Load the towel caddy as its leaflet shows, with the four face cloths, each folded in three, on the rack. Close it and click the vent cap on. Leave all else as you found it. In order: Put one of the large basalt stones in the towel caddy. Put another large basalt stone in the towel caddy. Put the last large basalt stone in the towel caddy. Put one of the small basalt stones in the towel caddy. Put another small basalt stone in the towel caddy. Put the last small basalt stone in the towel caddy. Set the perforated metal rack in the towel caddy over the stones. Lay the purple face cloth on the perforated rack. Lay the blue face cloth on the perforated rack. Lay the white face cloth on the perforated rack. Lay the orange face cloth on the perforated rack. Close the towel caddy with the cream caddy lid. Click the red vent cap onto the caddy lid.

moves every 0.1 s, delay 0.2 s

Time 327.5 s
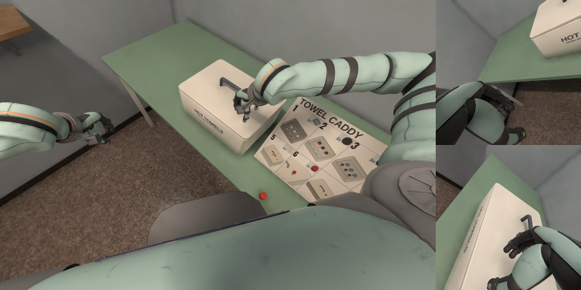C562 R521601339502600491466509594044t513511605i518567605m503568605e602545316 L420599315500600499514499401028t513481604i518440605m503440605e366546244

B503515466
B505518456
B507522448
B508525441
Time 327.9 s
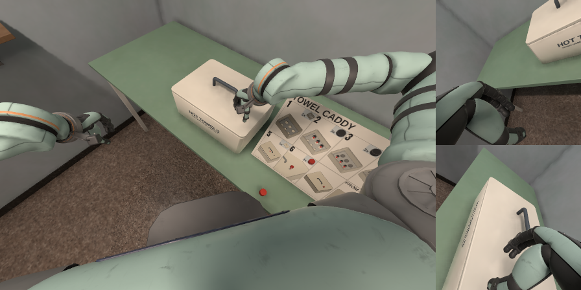C562 R521601339502600491466509594044t513511605i518567605m503568605e602545316 L420598315500600499514499401028t513481604i518440605m503440605e366546244

B508527434
B509529429
B510531426
B510532424
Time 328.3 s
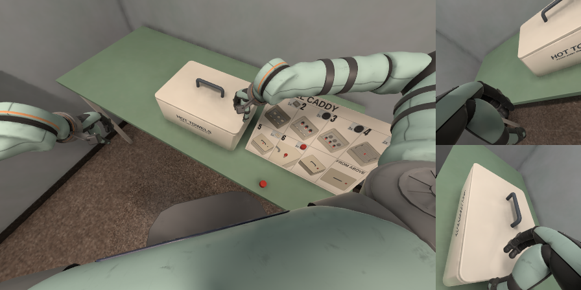C562 R521601339502600491466509594044t513511605i518567605m503568605e602545316 L420599315500600499514499401028t513481604i518440605m503440605e366546244

B510532422
B510532423
B510531425
B509530428
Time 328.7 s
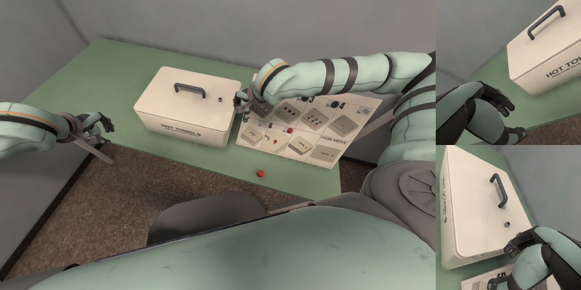C562 R521601339502600491466509594044t513511605i518567605m503568605e603545316 L420599315500600499514499401028t513481604i518440605m503440605e366546244

B508528432
B508526438
B507523446
B505519454
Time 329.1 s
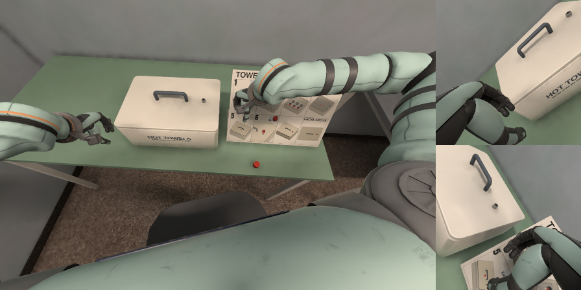C562 R521601339502600491466509594044t513511605i518567605m503568605e603545316 L420599315500600499514499401028t513481604i518440605m503440605e367546244

B504516462
B503512471
B502508482
B501503492
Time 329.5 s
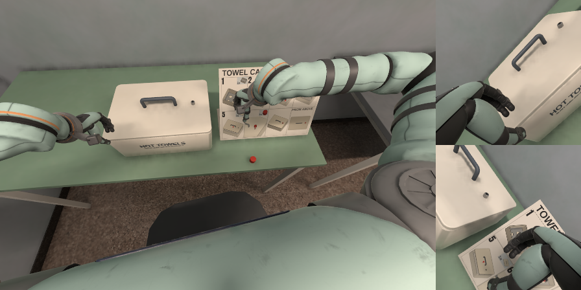C562 R521601339502600491466509594044t513511605i518567605m503568605e603545316 L420599315500600499514499401028t513481604i518440605m503440605e367546244

hold
hold
hold
hold
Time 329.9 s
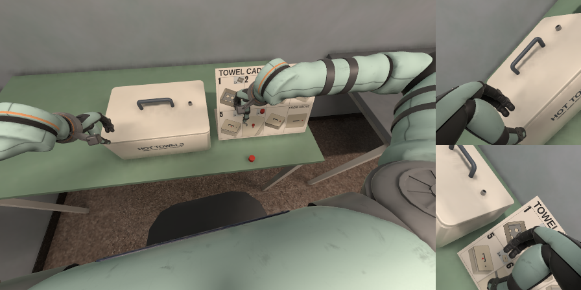C562 R521601339502600491466509594044t513511605i518567605m503568605e603545316 L420599315500600499514499401028t513481604i518440605m503440605e366546243

hold
R501501497
R504504494501500500500
R509509490
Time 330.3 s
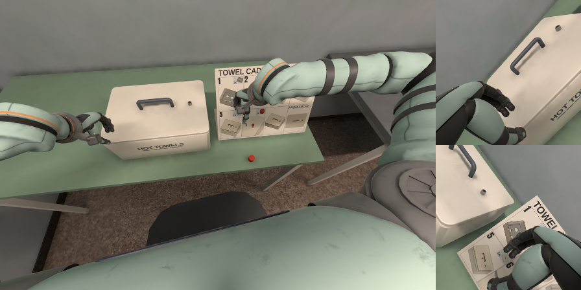C562 R521601339502600491466509594044t513511605i518567605m503568605e603546315 L420599315500600499514499401028t513481604i518440605m503440605e366546243

R512515487502501501500
R514519484503501501500
R516520483503501500500
R513516486
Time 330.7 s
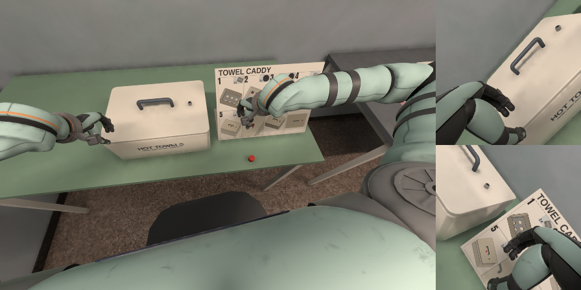C562 R526608334501600494467506594044t513511605i518567605m503568605e607549312 L420599315500600499514499401028t513481604i518440605m503440605e366546243

R508511489501500500500
R506509491501500500500
R503509491501499501500e509537482
R504509491502499501500e511575461
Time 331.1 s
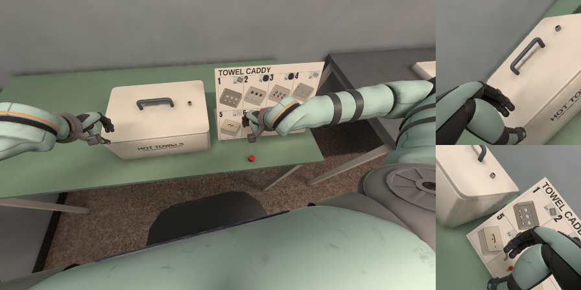C562 R530614329501600496468504595044t513511605i518567605m503568605e611553308 L420599315500600499514499401028t513481604i518440605m503440605e366546244

R510513490e505596439
R514517488502502500500e493594425
R516521487e490566430
R513526488502502499500e498531450
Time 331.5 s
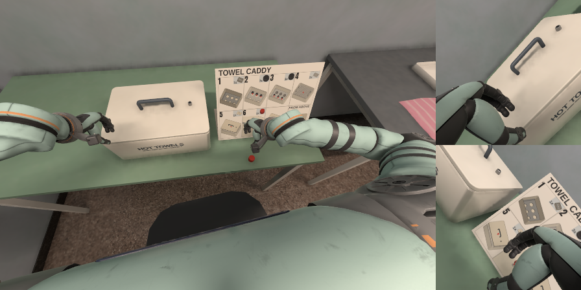C562 R533620325500600498467502594044t513511605i518567605m503568605e612589284 L420599315500600499514499401028t513481604i518440605m503440605e366546243

R509528490
R506525492501500500500
R504519495
R503512496
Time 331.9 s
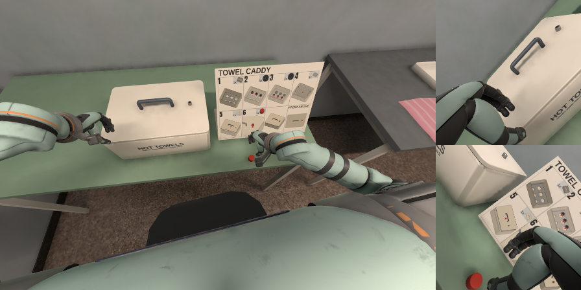C562 R538632321500600500469500595044t513511605i518567605m503568605e613597268 L420599316500600499514499401028t513481604i518440605m503440605e366546244

R502506497
hold
R500499499
hold
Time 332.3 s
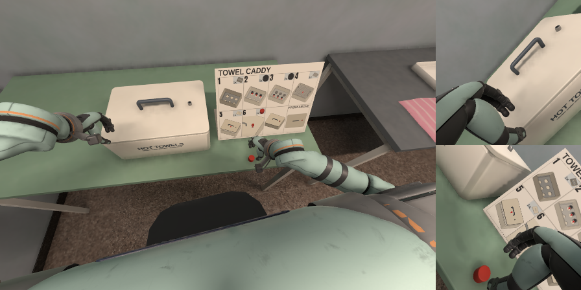C562 R538636320500600500469500595044t513511605i518567605m503568605e613597266 L420599315500600499514499401028t513481604i518440605m503440605e366546244

hold
R500500499t500502500i500499500
R500503499t500509499i500495500m500497500
R501507499t500502500i500499500m500499500
R501510499t500509499i500494500m500496500
R500513499t500497500i500501500m500499500
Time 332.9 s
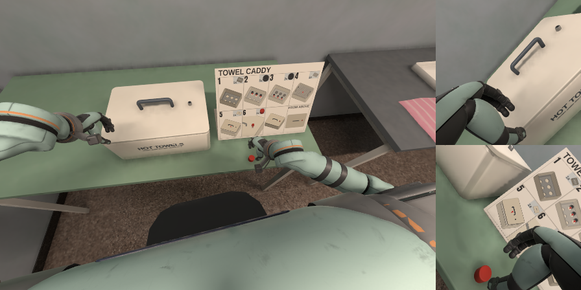C562 R538637320500600500469500595038t513515604i518565605m503566605e613597265 L420599315500600499514499401028t513481604i518440605m503440605e366546244

R500515499
R501515500m500501500
R501514499
R501513499
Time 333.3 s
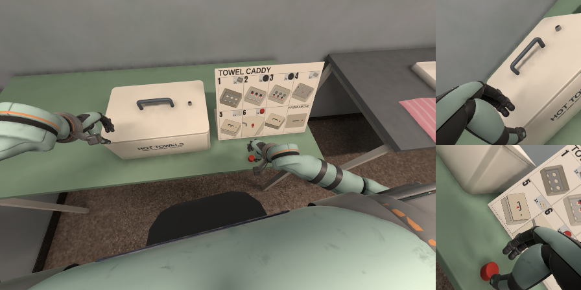C562 R538644320500600500469500595038t513514604i518565605m503565605e612599263 L420599315500600499514499401028t513481604i518440605m503440605e366546244

R501511499
R500508499
R500504499
R500501499
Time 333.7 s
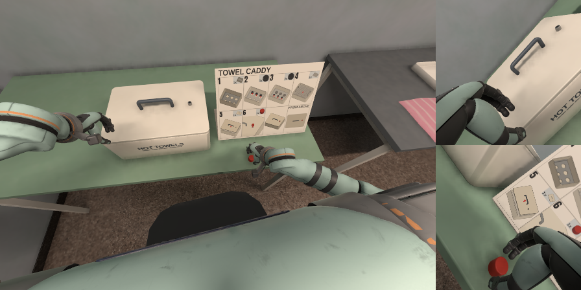C562 R539650320500600500469500595040t513513604i518565605m503565605e611600262 L420599315500600499514499401028t513481604i518440605m503440605e366546244

hold
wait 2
Rt500505500i500495500m500495500
hold
Rt500505500m500495500
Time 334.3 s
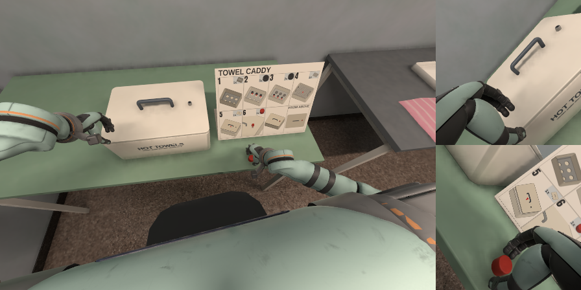C562 R539651320500600500469500595040t513513604i518565605m503565605e611600261 L420599315500600499514499401028t513481604i518440605m503440605e366546244

Rt500504500i500496500m500495500
Rt500504500i500496500m500495500
Rt500504500i500496500m500495500
Rt500504500i500496500m500495500
